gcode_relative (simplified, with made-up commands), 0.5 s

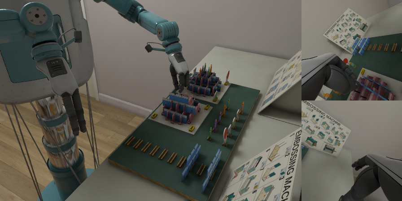R 473 19 330, 0 0 -100, 100 0 0, 96, tips 15 -12 123, 21 106 124, 4 106 125. L 279 453 161, 4 -2 -100, -100 -3 -4, 0, tips 16 -36 124, 16 -58 126, 6 -44 74. Base. Camera 1008 -53 710, -73 38 -56, 48 88 -3

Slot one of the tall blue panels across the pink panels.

T2 G91 G1 X0.7 Y-0.4 Z-9.1 A0.5 B2.0 C25.1 S0.3
